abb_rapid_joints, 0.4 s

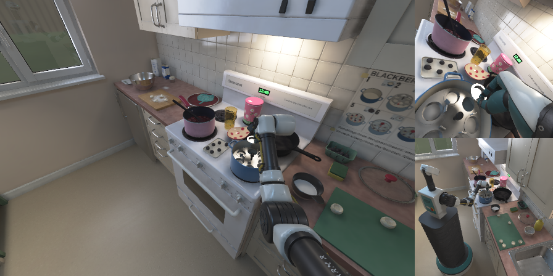R joints 48 0 70 6 -71 -7, 701 -207 1074, 17 2 -99, 98 13 17, 0, tips 15 37 125, 17 51 125, 6 45 65, -10 42 58, -21 41 52. Torso joints 449. Base. Head 2 38. Camera 86 9 1564, 78 2 -62, 3 -100 0
MoveAbsJ [47.8,0.0,70.2,5.5,-71.0,-7.0], vmax, fine, tool0;
g_MoveTo 0.0;
Set_thumb [15.0,37.5,124.5];
Set_index [16.7,50.9,125.5];
Set_middle [6.4,45.0,64.8];
Set_ring [-9.7,42.0,57.8];
Set_little [-21.3,41.3,52.0];
Set_torso [449.0];
Set_base [0.0,0.0,0.0];
Set_head [2.0,38.0];

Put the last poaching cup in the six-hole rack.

MoveAbsJ [48.4,-0.2,68.8,5.5,-70.3,-7.0], vmax, fine, tool0;
g_MoveTo 0.4;
Set_thumb [16.7,45.3,122.3];
Set_index [17.6,44.3,123.5];
Set_ring [-9.9,41.6,58.4];
Set_little [-20.4,40.4,52.7];
Set_base [-0.2,-0.2,0.0];
